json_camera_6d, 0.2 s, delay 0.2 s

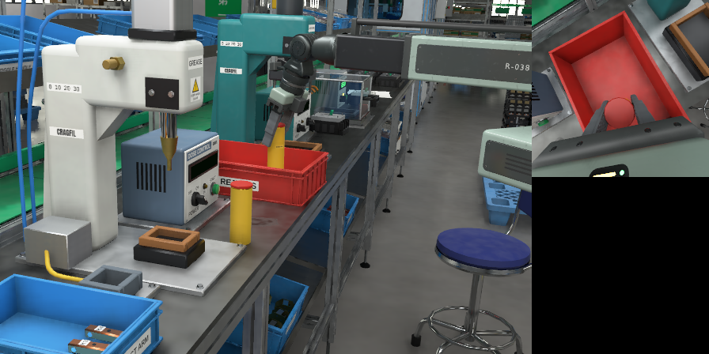R 20 -98 1595, -30 85 44, 58 -20 79, 45. Camera 460, 4 -96 -27
{"arm": {"position": [0.020, -0.098, 1.595], "rotation": [-0.756, -0.494, 0.430, 0.580, -0.198, 0.790], "gripper": 0.045}}

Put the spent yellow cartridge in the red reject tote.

{"arm": {"position": [0.019, -0.053, 1.608], "rotation": [-0.752, -0.502, 0.426, 0.580, -0.198, 0.790], "gripper": 0.035}}
